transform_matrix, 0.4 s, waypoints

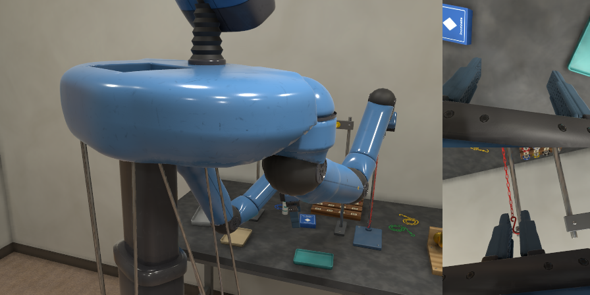R 785 78 426, 66 43 -62, -54 84 0, 15. L 597 260 98, 25 -1 -97, -71 -68 -17, 94. Base. Camera -447 -727 742, 56 79 -26, 82 -58 0
right matrix: -0.522 -0.542 0.659 0.785 -0.333 0.840 0.428 0.078 -0.786 0.004 -0.619 0.426; gripper: 0.015
left matrix: 0.655 -0.714 0.248 0.597 -0.735 -0.678 -0.013 0.260 0.177 -0.174 -0.969 0.098; gripper: 0.094
base: 0.000 0.000 0.000

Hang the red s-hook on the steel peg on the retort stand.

right matrix: -0.521 -0.542 0.660 0.804 -0.332 0.841 0.428 0.089 -0.786 0.004 -0.618 0.426; gripper: 0.013
left matrix: 0.655 -0.714 0.248 0.596 -0.735 -0.678 -0.013 0.260 0.177 -0.174 -0.969 0.098
